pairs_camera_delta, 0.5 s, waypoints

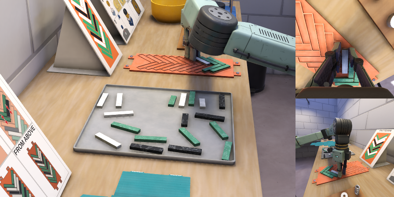R 150 -148 1500, -1 89 46, 80 -27 54, 18. Base. Camera 586, 1 -89 -46

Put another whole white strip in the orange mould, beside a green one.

position x=+0 y=-7 z=-5 rotation rx=+0.3 ry=-0.1 rz=-0.1 grip=+4
